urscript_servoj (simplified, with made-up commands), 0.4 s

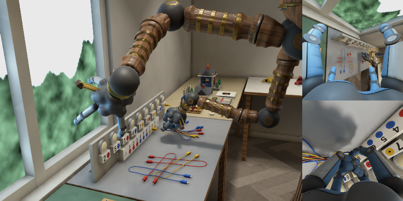R joints -5 4 6 101 -5 -65 7, 745 -276 66, 64 -10 -77, 76 -10 64, 0, tips 0 18 152, 14 -1 177, 0 -24 110, -12 1 176. L joints -5 103 112 104 -61 -114 57, 704 455 439, 61 -61 -51, 56 -13 82, 195, tips 0 110 179, 110 0 179, 0 -110 179, -110 0 179. Torso joints 424. Base. Camera 186 1276 747, 37 -88 -29, -93 -38 -3
right: servoj([-0.0846, 0.0699, 0.1085, 1.7632, -0.0943, -1.1352, 0.1173])
right: rq_move(255)
right: set_thumb([0.000, 0.018, 0.152])
right: set_index([0.014, -0.001, 0.177])
right: set_middle([0.000, -0.024, 0.110])
right: set_ring([-0.012, 0.001, 0.176])
left: servoj([-0.0826, 1.7969, 1.9474, 1.8180, -1.0665, -1.9839, 1.0013])
left: rq_move(0)
left: set_thumb([0.000, 0.110, 0.179])
left: set_index([0.110, 0.000, 0.179])
left: set_middle([0.000, -0.110, 0.179])
left: set_ring([-0.110, 0.000, 0.179])
set_torso([0.424])
set_base([0.000, 0.000, 0.0000])

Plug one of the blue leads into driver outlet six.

right: servoj([-0.0993, 0.1311, 0.0832, 1.6316, -0.0249, -1.0580, 0.0128])
right: set_thumb([0.000, 0.022, 0.146])
right: set_index([-0.003, -0.001, 0.167])
right: set_middle([0.000, -0.026, 0.114])
right: set_ring([0.005, 0.000, 0.165])
set_base([0.000, 0.000, 0.0006])
